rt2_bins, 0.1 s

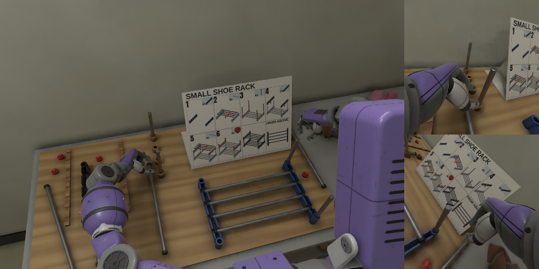R 574 -217 157, 0 0 -100, 91 42 0, 11, tips 15 29 124, 15 65 126, 7 43 74, -10 40 66. L 618 351 92, -1 -68 -73, -100 1 0, 16, tips 15 -25 124, 15 -68 126, 7 -44 74, -10 -40 66. Base. Camera 18 352 982, 60 -19 -77, -26 -96 3

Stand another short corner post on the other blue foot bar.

0 128 128 128 128 128 128 227 128 128 128 128 128 128 128 128 128 128 128 128 127 126 125 128 128 128 214 128 128 128 128 128 128 128 128 128 128 128 128 128 128 128
